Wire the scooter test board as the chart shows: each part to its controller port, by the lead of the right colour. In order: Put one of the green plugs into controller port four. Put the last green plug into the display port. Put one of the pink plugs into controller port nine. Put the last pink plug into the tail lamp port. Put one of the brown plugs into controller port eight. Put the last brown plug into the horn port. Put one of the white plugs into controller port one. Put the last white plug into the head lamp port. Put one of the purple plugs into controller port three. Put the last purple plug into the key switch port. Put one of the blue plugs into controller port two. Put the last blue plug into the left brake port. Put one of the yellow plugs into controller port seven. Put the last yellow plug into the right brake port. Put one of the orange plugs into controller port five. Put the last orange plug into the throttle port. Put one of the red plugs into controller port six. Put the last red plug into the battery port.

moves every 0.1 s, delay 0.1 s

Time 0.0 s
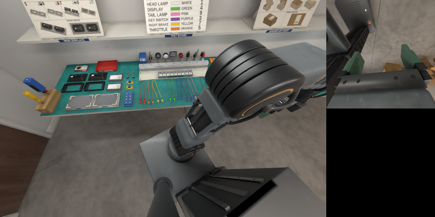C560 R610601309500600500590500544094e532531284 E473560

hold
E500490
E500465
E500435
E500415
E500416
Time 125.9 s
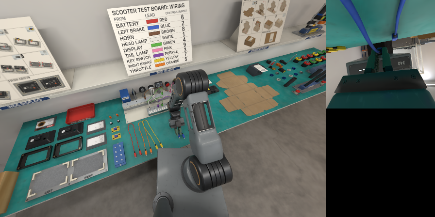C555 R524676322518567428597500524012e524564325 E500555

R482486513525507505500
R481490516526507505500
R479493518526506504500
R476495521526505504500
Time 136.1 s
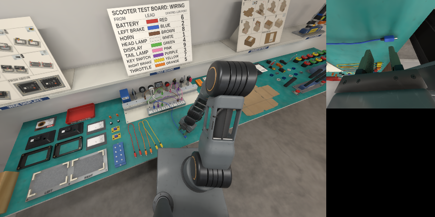C555 R532676326475594478568500426040e543548311 E500555

R501498495491474507500
R501499495490474506500
R501499495489475505500
R502499495489475504500
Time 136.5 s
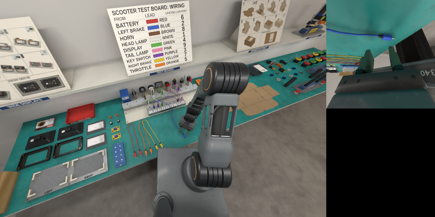C555 R533675324478588457590501456040e542551315 E500555

R502500496489475503500
R502501497489474502500
R503501497489474501500
R503501498489475500500
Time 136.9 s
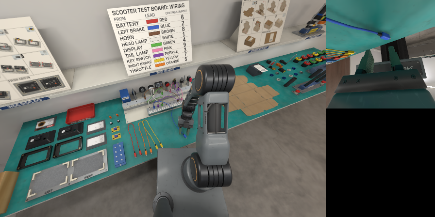C555 R534675322494579438600500491040e538556321 E500555

R503501498489475499500
R504501498489475498500
R504501499489475497500
R504501500490477496500
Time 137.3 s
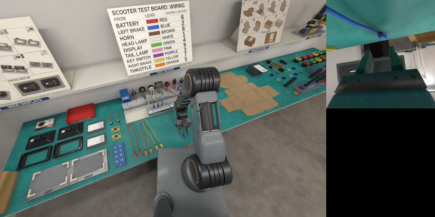C555 R535675321520568429596501527040e531562325 E500555

R503500500492480496500
R502500500494485497500
R502500500496490498500
R501500500498494498500
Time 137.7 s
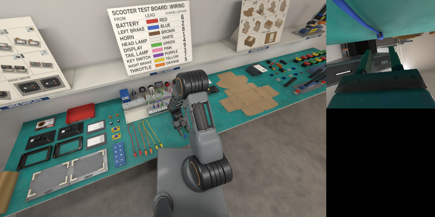C555 R536675322541558430586501551040e524567327 E500555

hold
hold
hold
R501507502500500501485
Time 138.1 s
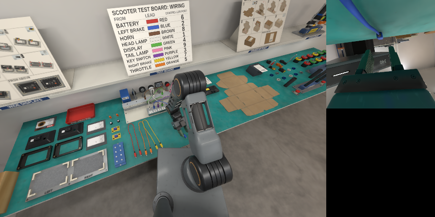C555 R537675321545557431584500554040e522568327 E500555

R502513504500499501500
R502517503
R501516501
R500513500
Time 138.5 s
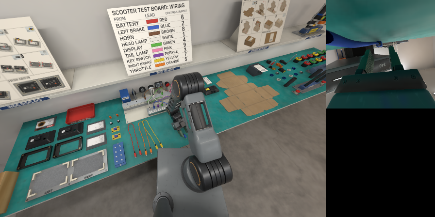C555 R537681322545557431584501555037e522571329 E500555

R500509500
R500505500
hold
R500502500500500500475
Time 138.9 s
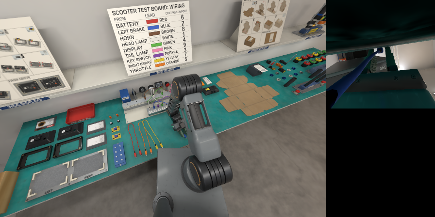C555 R537684323545557431584501555025e522575331 E500555

hold
hold
hold
hold
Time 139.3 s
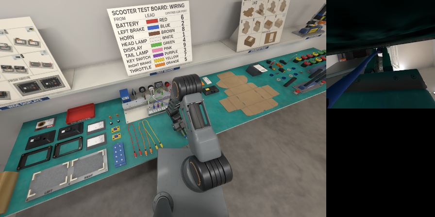C555 R537684323545557431583500555012e522575331 E500555

hold
R499498499502500502500
R499493499503501503500
R497483500506502504500
R493476503509503506500
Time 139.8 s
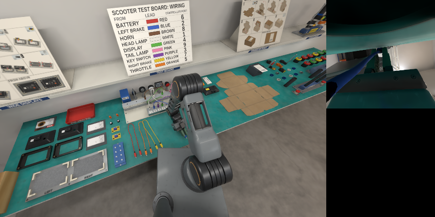C555 R537682323544560433584501555012e522572330 E500555

R482471508513504508500
R470471513516505510500
R455473519519505511500
R444475523521506512500
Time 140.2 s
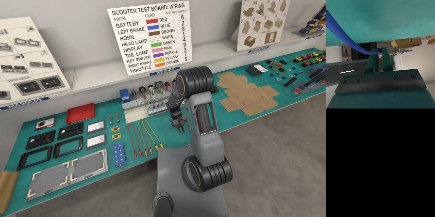C555 R530672326533575443586500550012e523558319 E500555

R437476527523506513500
R435476528523507513500
R434476529524507512500
R433476530524506511500
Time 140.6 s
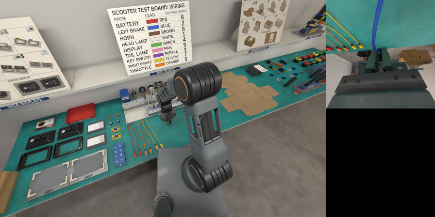C555 R506661336515594468590500543012e520547306 E500555

R434477530524506511500
R434478532525506510500
R438482537525506510500
R440487542525506509500
